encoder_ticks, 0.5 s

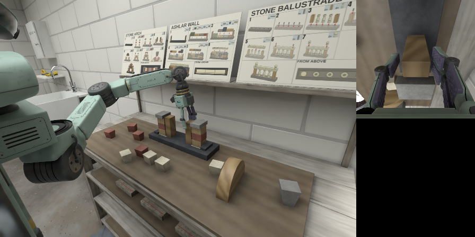R joints -42 107 83 85 -114 -91 45, 774 -66 151, -1 -18 -98, 100 -1 -1, 59. Torso joints 601. Base. Camera 136 -551 498, 70 61 -37, 63 -77 -7
1565,3266,2987,3018,748,1007,2555,59,601,0,0,2048

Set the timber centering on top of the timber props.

1573,3291,2951,2979,734,958,2581,66,601,0,0,2048
